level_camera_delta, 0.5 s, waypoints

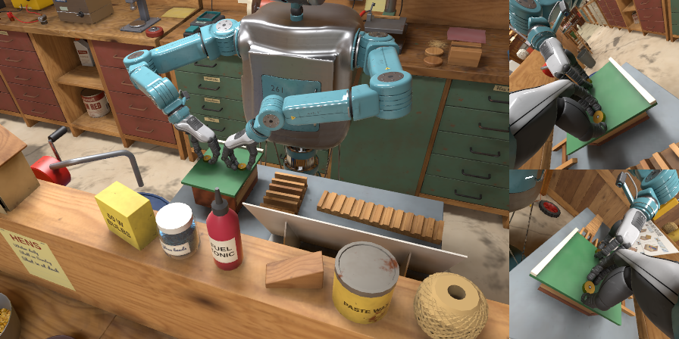R -189 714 921, 0 100 0, 85 0 -52, 27, tips 15 26 124, 24 68 125, 7 68 125. L -82 716 874, 1 100 -1, 96 -1 -28, 24, tips 16 -27 123, 24 -66 125, 6 -67 125. Base. Camera 835, -4 64 77, 100 6 0

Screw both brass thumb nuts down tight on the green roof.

R500501500500403500501t500500500i500500500m500500500 L500500501501404501503t499502501i500499500m500499500
